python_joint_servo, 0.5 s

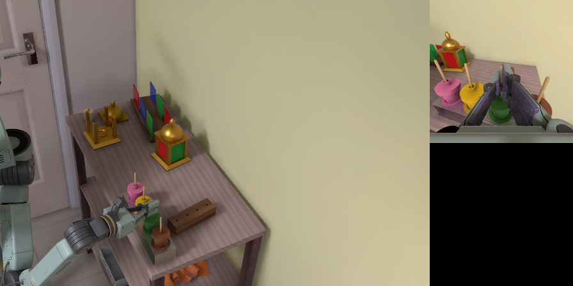R joints 113 43 -41 123 -80 76 -24, 549 -332 144, 96 24 -17, 24 -97 1, 3. Torso joints 575. Base. Camera 117 -1295 1288, 42 64 -64, 87 -49 8
arm.servo_j([1.965, 0.747, -0.714, 2.154, -1.393, 1.329, -0.426])
arm.gripper.move(0.003)
torso.move(0.575)
base.move(0.000, 0.000, 0.000)

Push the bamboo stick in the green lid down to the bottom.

arm.servo_j([1.969, 0.730, -0.727, 2.152, -1.406, 1.339, -0.439])
arm.gripper.move(0.000)
